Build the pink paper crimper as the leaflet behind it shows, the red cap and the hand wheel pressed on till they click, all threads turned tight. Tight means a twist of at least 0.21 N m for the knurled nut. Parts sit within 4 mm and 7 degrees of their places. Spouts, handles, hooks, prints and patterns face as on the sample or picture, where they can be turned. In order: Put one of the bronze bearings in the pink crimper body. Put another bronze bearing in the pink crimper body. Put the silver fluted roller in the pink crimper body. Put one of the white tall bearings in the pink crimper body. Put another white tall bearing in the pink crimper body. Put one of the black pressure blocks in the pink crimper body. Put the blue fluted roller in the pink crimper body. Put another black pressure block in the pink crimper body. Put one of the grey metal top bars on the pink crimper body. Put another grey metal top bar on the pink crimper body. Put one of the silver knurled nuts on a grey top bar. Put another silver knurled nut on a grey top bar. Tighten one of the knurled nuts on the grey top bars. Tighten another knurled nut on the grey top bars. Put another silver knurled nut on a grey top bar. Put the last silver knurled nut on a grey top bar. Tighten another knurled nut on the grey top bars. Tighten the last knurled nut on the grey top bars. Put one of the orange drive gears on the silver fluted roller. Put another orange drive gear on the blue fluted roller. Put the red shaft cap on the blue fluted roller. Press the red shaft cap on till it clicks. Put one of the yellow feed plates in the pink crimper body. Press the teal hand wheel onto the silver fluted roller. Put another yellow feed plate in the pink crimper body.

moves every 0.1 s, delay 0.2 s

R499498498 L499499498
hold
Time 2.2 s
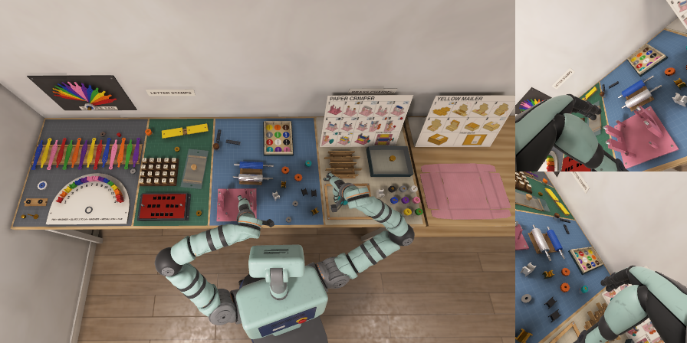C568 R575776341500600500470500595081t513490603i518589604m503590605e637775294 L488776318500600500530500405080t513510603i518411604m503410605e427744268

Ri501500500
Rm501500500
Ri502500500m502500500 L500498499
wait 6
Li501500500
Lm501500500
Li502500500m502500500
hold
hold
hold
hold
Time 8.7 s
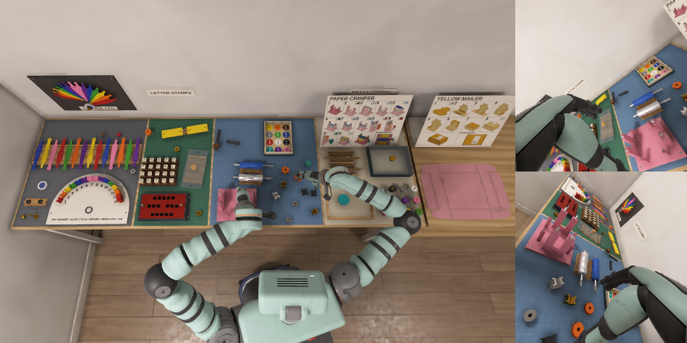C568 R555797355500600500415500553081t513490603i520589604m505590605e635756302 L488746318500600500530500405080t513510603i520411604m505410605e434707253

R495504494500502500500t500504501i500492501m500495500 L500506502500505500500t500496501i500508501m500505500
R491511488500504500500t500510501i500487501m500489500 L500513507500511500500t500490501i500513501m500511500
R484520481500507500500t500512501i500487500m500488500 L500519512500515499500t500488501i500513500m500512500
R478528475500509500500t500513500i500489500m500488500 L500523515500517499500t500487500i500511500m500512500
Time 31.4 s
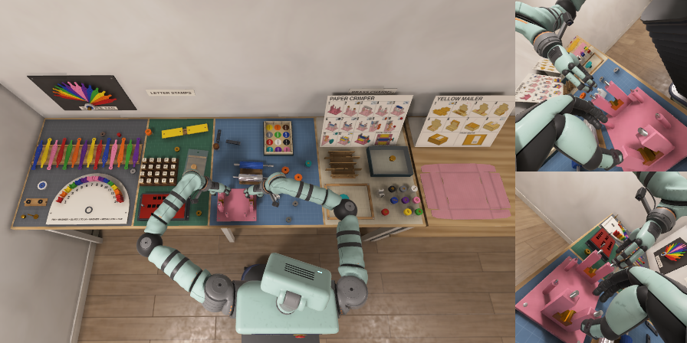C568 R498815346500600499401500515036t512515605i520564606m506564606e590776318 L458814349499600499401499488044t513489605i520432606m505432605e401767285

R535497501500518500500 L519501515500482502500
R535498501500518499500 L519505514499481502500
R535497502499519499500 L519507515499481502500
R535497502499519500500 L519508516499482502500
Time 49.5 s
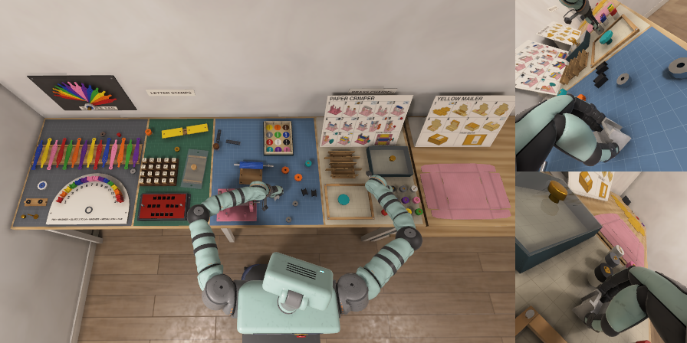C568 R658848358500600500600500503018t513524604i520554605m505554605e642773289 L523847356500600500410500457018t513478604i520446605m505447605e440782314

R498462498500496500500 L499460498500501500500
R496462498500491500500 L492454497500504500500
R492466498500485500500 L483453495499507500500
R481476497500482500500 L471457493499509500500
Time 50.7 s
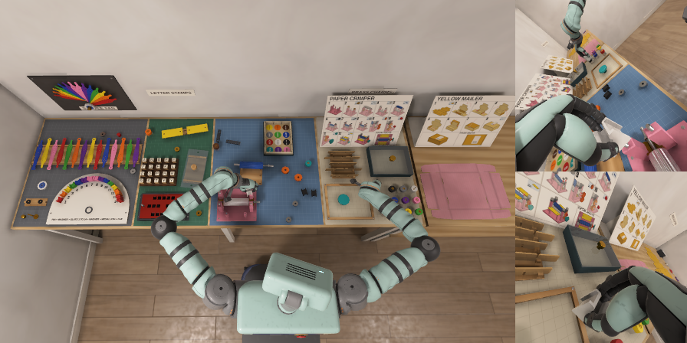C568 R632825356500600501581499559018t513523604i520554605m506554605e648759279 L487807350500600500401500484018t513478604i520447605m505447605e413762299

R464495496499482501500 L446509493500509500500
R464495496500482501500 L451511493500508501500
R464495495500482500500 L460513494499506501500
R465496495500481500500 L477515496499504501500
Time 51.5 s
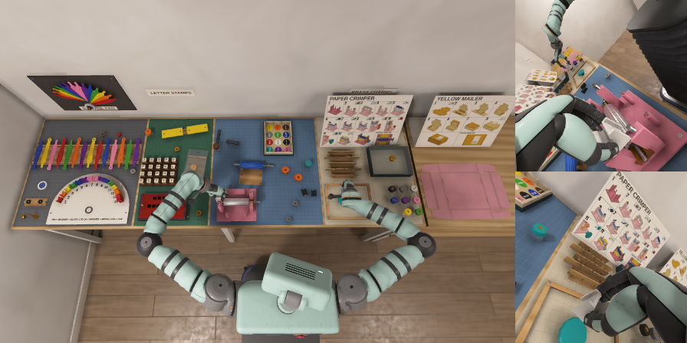C568 R600822353500600500536500593018t513523604i520554605m506554605e647761282 L455817346500600499400500502018t513478604i520447605m505447605e401766284

R464495495500482500500
R464495496500482501500
R464494497500482501500
R465495496500482501500
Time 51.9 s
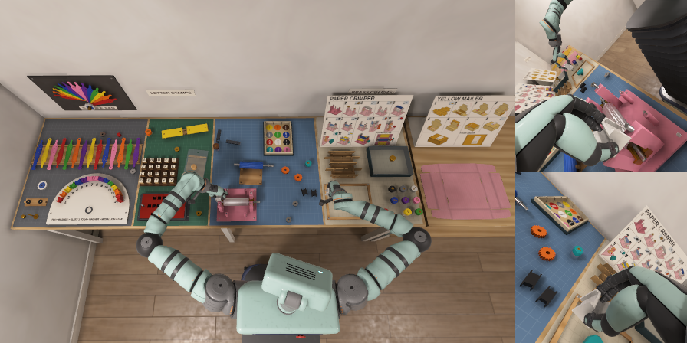C568 R584820352500600500509500600018t513523604i520554605m506554605e643761287 L455818346500600499400500502018t513478604i520447605m505447605e401766284

R465494495500482500500
R465493495500482500500
R465493496500482501500
R465494496500482501500
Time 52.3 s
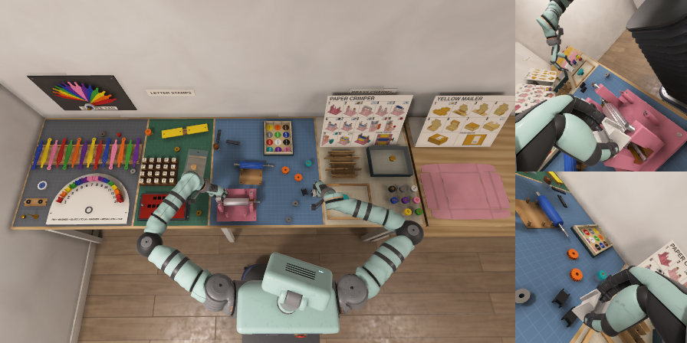C568 R570819351500600500484500599018t513523604i520554605m506554605e639762293 L455818346500600499400500502018t513478604i520447605m505447605e401766284

R465494496500481500500t500520493
R465493496500481500500
R466493496500482501500
R466493495500482501500
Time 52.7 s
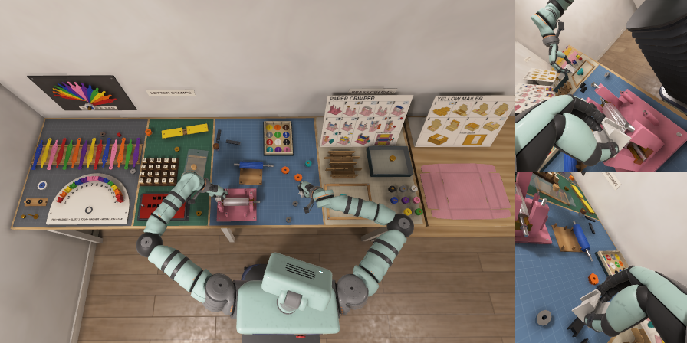C568 R552816350501600500454501589018t512523604i520554605m506554605e632764300 L455818346500600499400500502018t513478604i520447605m505447605e401766284

R465493495500482501500
R465493496500482500500
R466493496500482500500
R465493495500482501500t503520493
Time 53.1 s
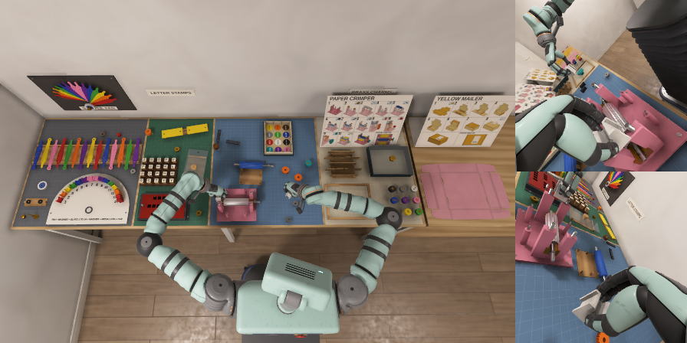C568 R536814348500600499431501572018t511523604i520554605m506554605e623765307 L455818346500600499400500502018t513478604i520447605m505447605e401766284

R465493495500482501500
R466494496500482500500
R466493496500482500500 Lt501480494i498510497m500509497
R465493496501482501500
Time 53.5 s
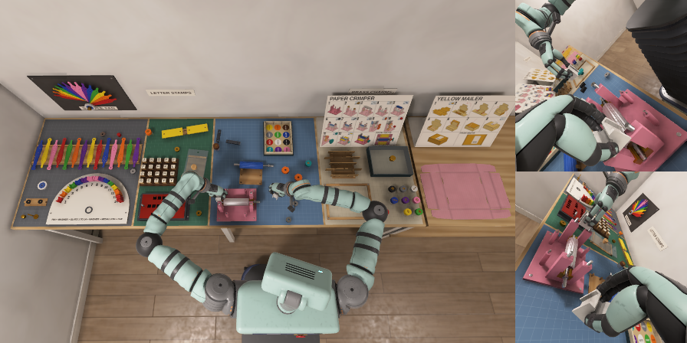C568 R520812347501600499413501550018t512523604i520554605m506554605e612766313 L455818346500600499400500502018t513478604i520447605m505447605e401766284

R466494495501482501500
R466495495500482501500
R468498496500482500500
R472506496500484500500
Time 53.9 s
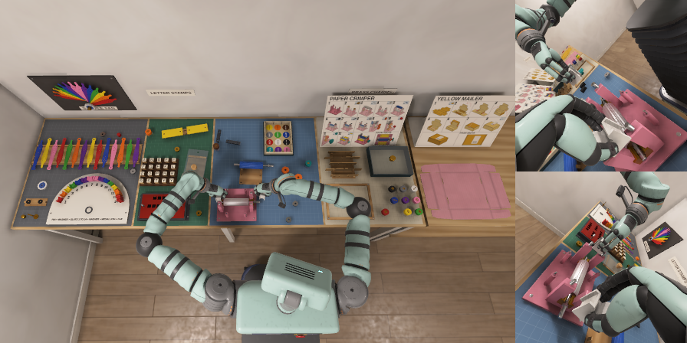C568 R504809346501600499403501524018t512523604i520554605m506554605e597768317 L455818346500600499400500502018t513477604i520446605m505447606e401766284

R478514497500487501500
R488517498501492501500
R497515498
R502508498 L502498499
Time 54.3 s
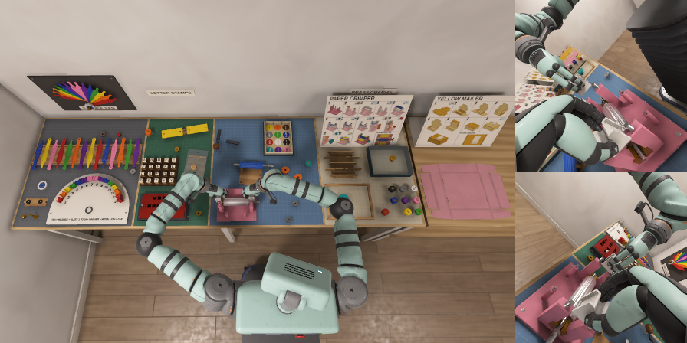C568 R493813345501600498400501503018t512523604i520554605m506554605e583773319 L455818346500600499400500502018t513477604i520446605m505447606e401766284

R502502499
R501499499
hold
hold
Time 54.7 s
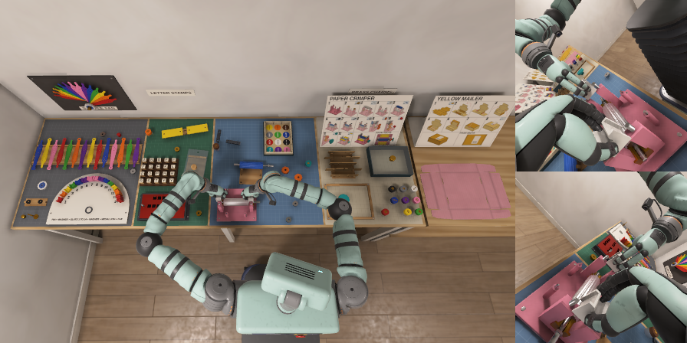C568 R492818345500600499400500500018t512523604i520554605m506554605e582776319 L455818346500600499400500502018t513477604i520446605m505447606e401766284

hold
R503498499 L502498499
R504498499 L503498499
hold
Rt504520493
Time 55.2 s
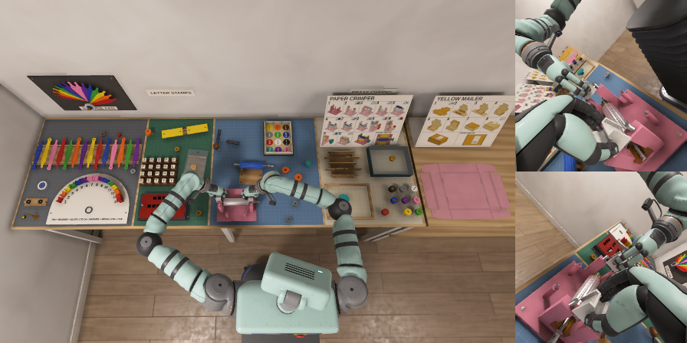C568 R492817345501600499400501501018t512523604i520554605m506554605e582776319 L455818346500600499400500502018t513477604i520446605m505447606e401766284

R501499498
hold
R501499499 L501499498501500500500
R500500501501500500500 L501501498502500499500
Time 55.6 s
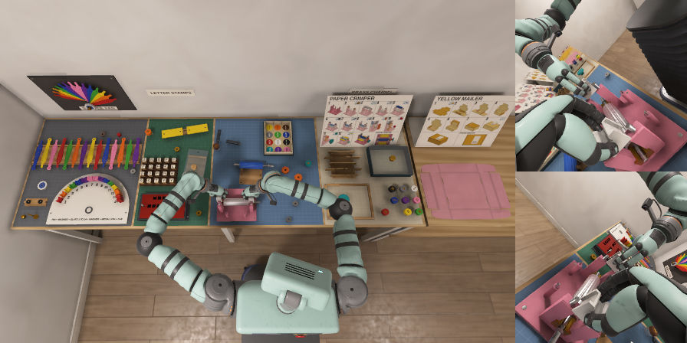C568 R492818345500600499400501501018t513523604i520554605m506554605e583776319 L455818346500600499400500502018t513477604i520446605m505447606e401766285

R500501501 L500502498
R500501501501500501500 L500502499501500500500
R500502500 L501503499
R501503499 L501503499
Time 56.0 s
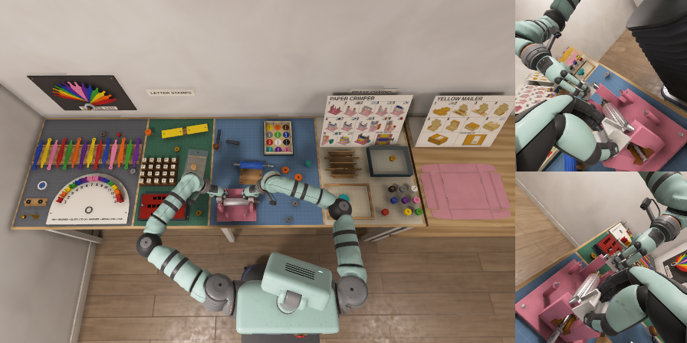C568 R492818345501600500400501501018t513523604i520554605m506554605e582777319 L455819346501600500400501502018t513477604i520446605m505447606e400766284

R502503499 L501502499
R501503499
R501502499 L501499499
hold
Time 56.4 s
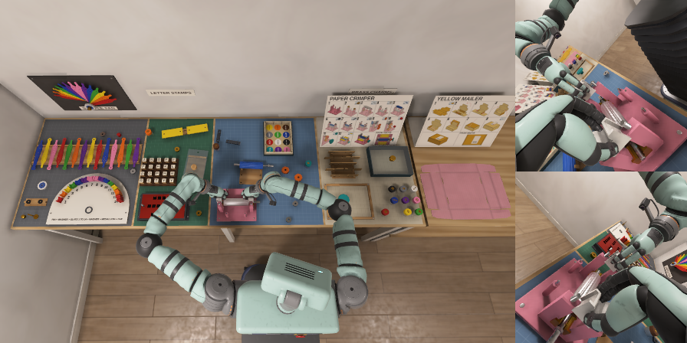C568 R492820346500600501400500501018t513523604i520554605m506554605e582778318 L455821346501600501400501502018t513477604i520446605m505447606e400767284

Rt501520493
hold
hold
R501506498 L501506499
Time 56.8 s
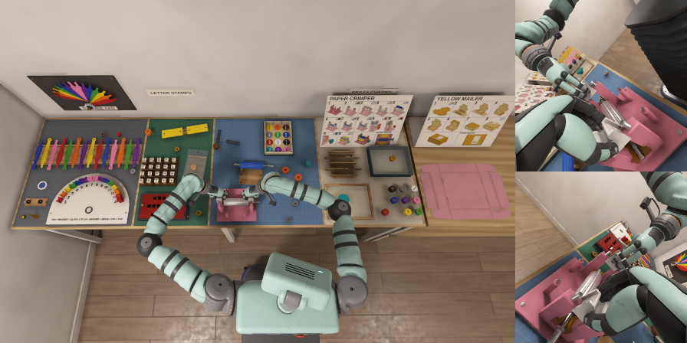C568 R492821346500600501400500501018t513523604i520554605m506554605e582779318 L455821346501600501400501502018t512477604i520447605m505447606e400767284

R501515499 L501514499
R501521499e497511498 L501520499
R501523499e497512498 L501523499
R501519499 L501519499
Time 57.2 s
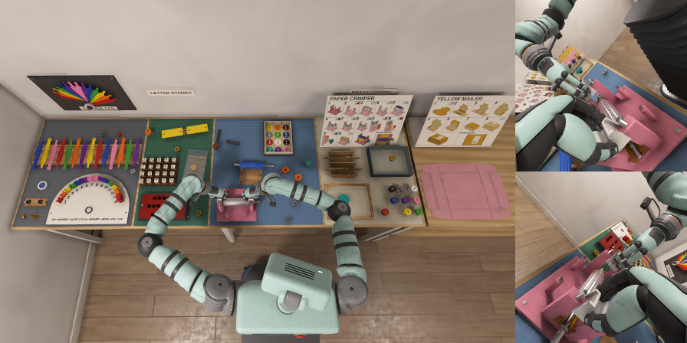C568 R492825346500600501400500500018t512523604i520554605m506554605e582781318 L455824346501600501400501502018t512477604i520447605m505447606e400769284

R501512499 L501512499
R501504498 L501504499
L501500498
hold
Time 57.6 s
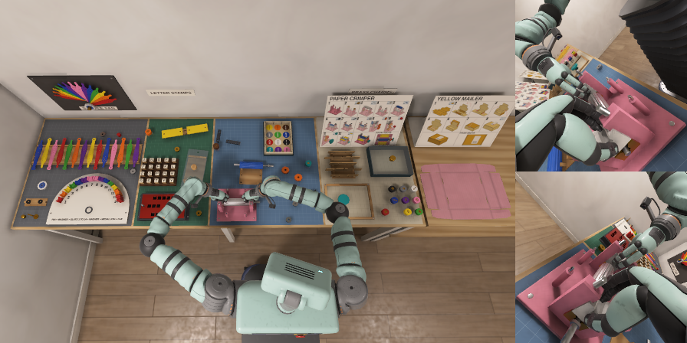C568 R492833346500600500400500501018t512523604i520554605m506554605e582785317 L455833346501600501400501502018t512477604i520447605m505447606e401773285

hold
Rt502519494i499492498m499491497 Lt503482494i499508497
Rt501508498i499496499m499496499 L501499499t501492498i499504499m500504499
R501499500t500499500i500501500m501500500 L501498499t500501500i500499500m500499500
R501498500t500499500m500501500
R501496499t500499500i500502500m500502500 L501496499t500501500i500498500m500498500
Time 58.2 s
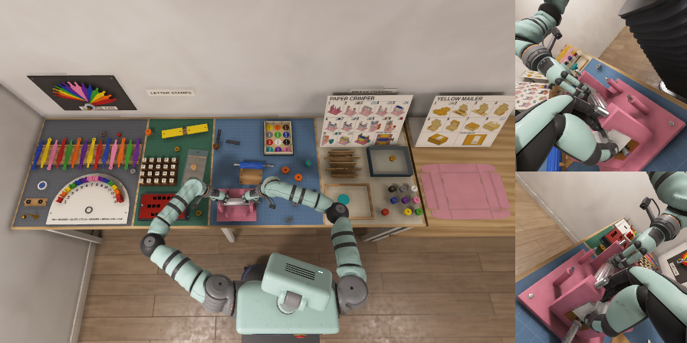C568 R492833346500600501400500501019t512523604i520554605m506554605e582786317 L455833346501600501400501502019t512478604i520446605m505447606e401774285

R501494499t500499500i500502500m500502500 L501493499t500502500i500498500m500498500
R501488498t500497500i500504500m500504500 L501487499t500503500i500496500m500496500e501493502
R501481498t500495500i500505500m500505500 L500481498t500504500i500495500m500493500e500490501
R501471498t500497500 L500473498t500502500e500488500
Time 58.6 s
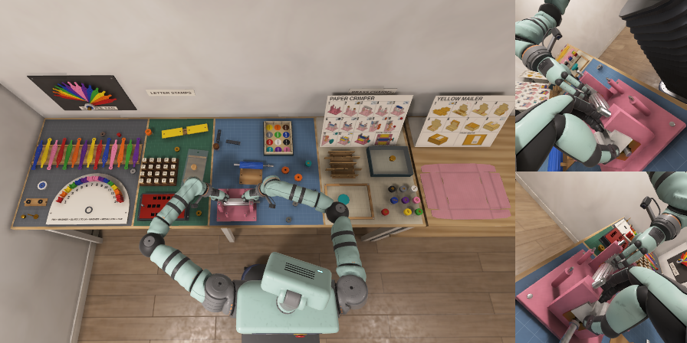C568 R492832346500600501400500501024t512520604i520557605m506557606e582785317 L455832346501600501400501502024t512481604i520444605m505444606e401773285

R503465499m499502500 L502466500m500497499e501486501
R515464501t501497500i500504500m499504500 L506466506500495500500t501505500i500493500m500494499
R530470504 L511471513500489500500t501509500i500489500m500490500
R542482507 L515480519500485500500
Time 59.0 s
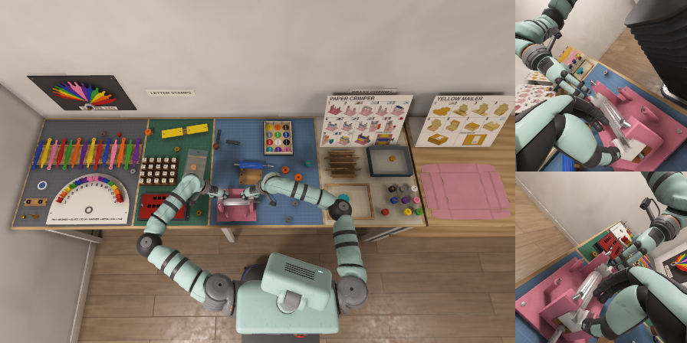C568 R493819346500600501400500501032t512517604i520561605m506561606e583778318 L455819346501600501400501501032t512483604i520439605m505438605e400767284

R550494508 L518488522500483500500
R553503509499499500500 L518494523500482500500m500499500
R552509508 L517498523500482500500
R551511508500499499500 L517501522501482500500t500501500
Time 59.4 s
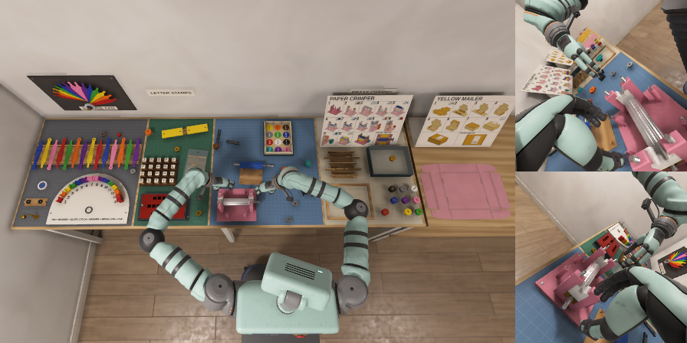C568 R512813349499600501400499501037t513514604i520564605m505564606e597775317 L462812355500600501403500477050t513492604i520429605m505429606e403764288

R552511508 L517503522501482500500
R553511508 L517506522501482500500
R552511508 L517508522501482500500
R551510508499499500500 L517508522501482500500
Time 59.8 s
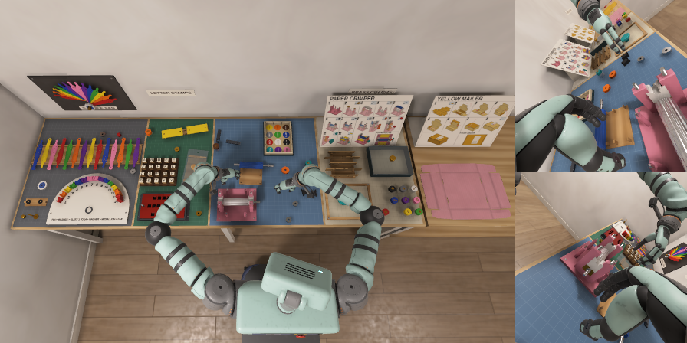C568 R535819353500600501400500499037t513514604i520564605m505564606e613779311 L469814366500600500412500452051t513492604i520429605m505429605e408764294

R551510508 L517509522500482500500e519498517
R551510508500499499500 L517509522500482500500
R549511508e515501488 L516508522501482500500
R539517506e509504492 L516508522501482500500
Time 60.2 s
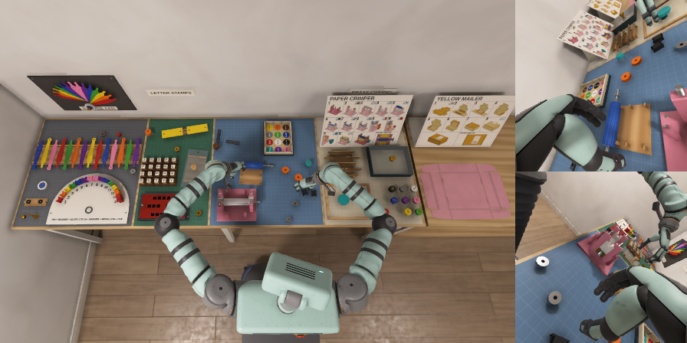C568 R558824357499600500400499498037t513514604i520564605m505564606e625782304 L477818376500600500429500430051t513492604i520429605m505429605e415764301

R526523504 L516509522501482500500
R513522501 L515510522501482500500
R503516500 L515509522501481500500
R499508499 L515509521500482501500
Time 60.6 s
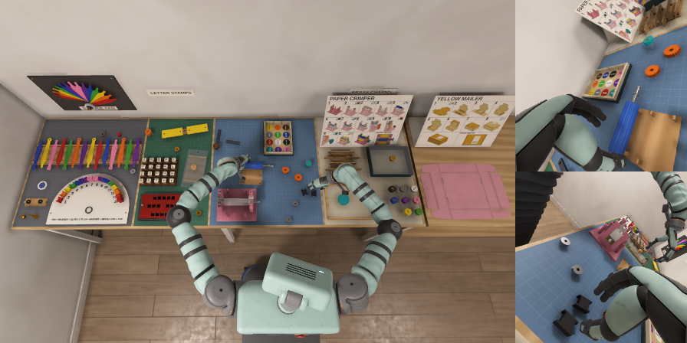C568 R573833359500600500400500498037t513514604i520564605m505564606e631784299 L484822387501600500451500413051t513492604i520429605m505429605e426763308

L514510520500482501500
L511516514501482500500
L506521507501482500500
L502520502501485500500
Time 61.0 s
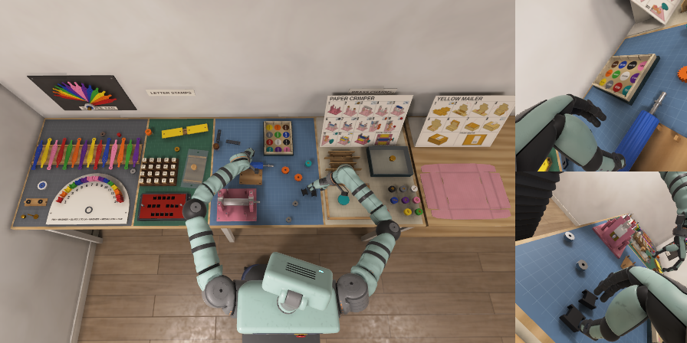C568 R573836360500600500400500498037t513514604i520564605m505564606e630786299 L490826395500600499474500404051t513492604i520429605m505429605e439765315

L500516500501489500500
L499509498500494501500
L499502498
hold
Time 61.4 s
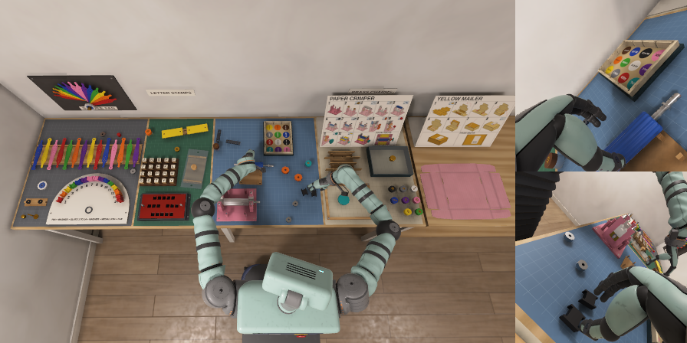C568 R573836360500600500400500498037t513514604i520564605m505564606e631786299 L492835398501600500497500400051t513492604i520429605m505429605e447769317

hold
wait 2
R498499499 L499499498
L498499498
R498498499
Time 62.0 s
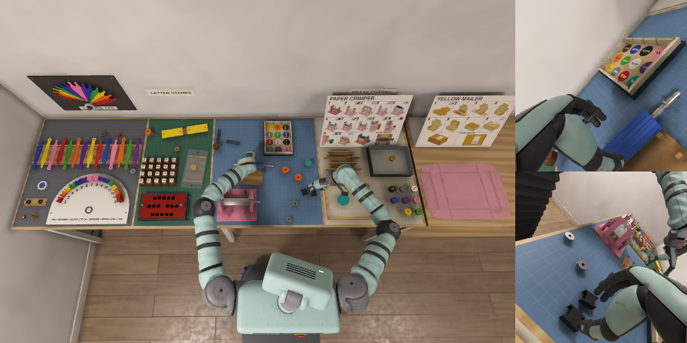C568 R573836360500600500400500498037t513514604i520564605m505564606e631786299 L492836398500600500497500400051t513492604i520429605m505429605e447769317

L499498498
hold
hold
R500506499500499500500 L500505499
R500515499 L500513500500501500500
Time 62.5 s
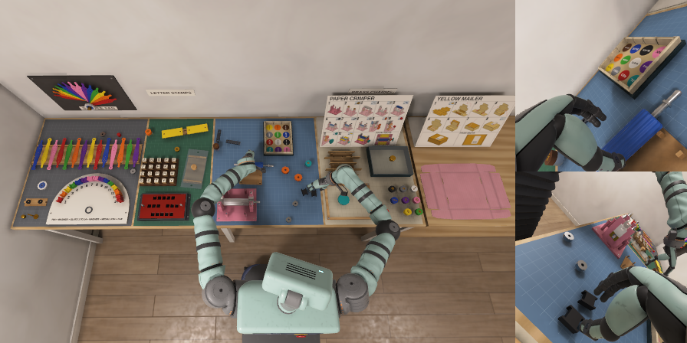C568 R573836360500600500400500498037t513514604i520564605m505564606e630786299 L492836398500600500497500400051t513492604i520429605m505429605e447769317

R500523499 L500520501
R500528499 L500525500500501500500
R500524499 L500521499
R500515499 L500513498e507509501
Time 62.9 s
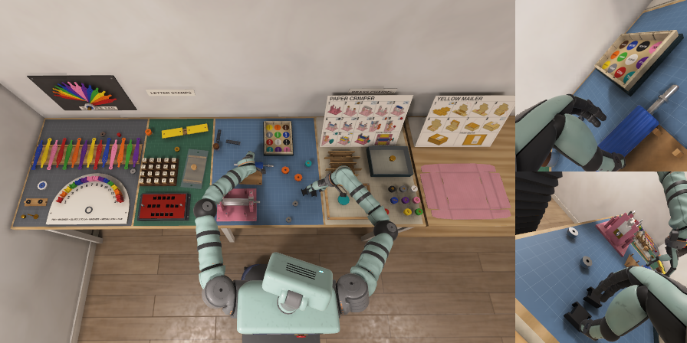C568 R573843360500600500400500497037t513514604i520564605m505564606e629790299 L492842398500600500497500400051t513492604i520429605m505429605e449773318

R500506499 L500506498e506504500
L499500498
hold
hold
